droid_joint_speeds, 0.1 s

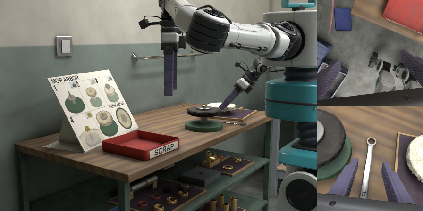R joints 23 75 -39 121 -132 49 37, 502 -323 905, 63 15 -76, 22 -97 0, 50. L joints 121 84 -98 124 -74 107 -108, 320 371 1075, 0 0 -100, 50 -87 0, 128. Torso joints 393. Base. Camera -359 1329 1227, 60 -79 -17, -80 -60 -1

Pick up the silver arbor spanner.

[0.21, -0.25, -0.09, -0.20, 0.20, 0.37, -0.28, 0.61, 0.00, -0.01, 0.00, -0.01, 0.00, 0.00, 0.00, 0.00, -0.001, 0.000, 0.000, 0.00]
